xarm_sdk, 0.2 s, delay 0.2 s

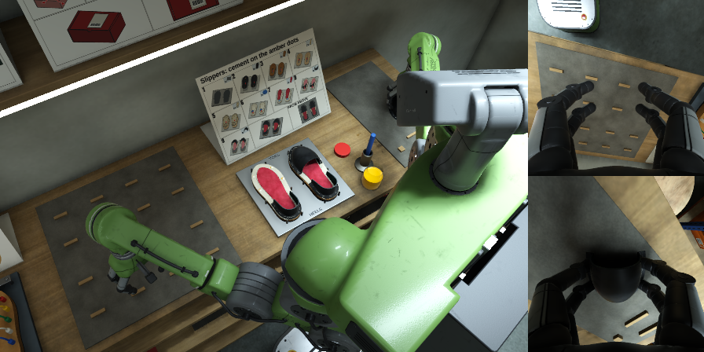R 414 -640 25, 0 0 -100, -80 -60 0, 63, tips 18 -39 146, 18 39 146, -18 39 146, -18 -39 146. L 437 390 183, 0 0 -100, 0 100 0, 62, tips 19 39 147, 18 -39 147, -18 -39 146, -18 39 147. Base. Camera -42 431 1192, 40 -37 -84, -68 -74 0
right.set_servo_cartesian([413.6, -639.5, 25.0, 179.7, -0.1, -52.8])
right.set_gripper_position(422)
right.move_thumb(18.2, -39.4, 146.4)
right.move_index(18.4, 39.3, 146.2)
right.move_middle(-18.4, 39.0, 146.1)
right.move_ring(-18.4, -38.7, 146.3)
left.set_servo_cartesian([436.5, 390.4, 183.4, 179.8, -0.1, -179.7])
left.set_gripper_position(419)
left.move_thumb(18.6, 38.7, 146.7)
left.move_index(18.4, -39.4, 146.9)
left.move_middle(-18.4, -38.8, 146.4)
left.move_ring(-18.4, 39.2, 146.7)
base.move(0.0, 0.0, 0.0)

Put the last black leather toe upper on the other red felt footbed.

right.set_servo_cartesian([415.0, -630.7, 63.5, 179.7, 0.0, -49.0])
right.set_gripper_position(320)
right.move_thumb(18.1, -24.9, 143.6)
right.move_index(18.4, 17.5, 142.3)
right.move_middle(-18.4, 18.3, 142.3)
right.move_ring(-18.4, -18.7, 142.6)
left.set_servo_cartesian([436.7, 390.1, 183.5, 179.8, -0.1, -179.7])
left.set_gripper_position(421)
left.move_thumb(18.6, 38.8, 146.8)
left.move_index(18.4, -39.2, 147.0)
left.move_middle(-18.4, -38.5, 146.4)
left.move_ring(-18.4, 39.8, 146.4)
